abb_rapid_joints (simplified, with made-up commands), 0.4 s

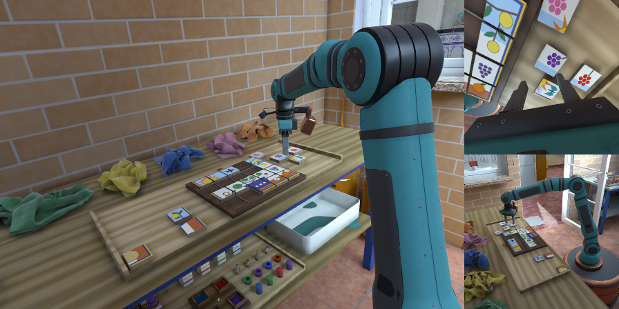R joints 26 13 93 0 74 106, 710 -317 71, 0 1 -100, 74 -67 -1, 58. Camera -20 380 457, 79 -49 -37, -55 -83 -9
MoveAbsJ [26.1,13.3,92.9,0.4,73.8,106.0], v10, fine, tool0;
g_MoveTo 58.3;

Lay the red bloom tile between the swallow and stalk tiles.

MoveAbsJ [29.7,20.7,83.6,-0.1,75.6,138.5], v300, fine, tool0;
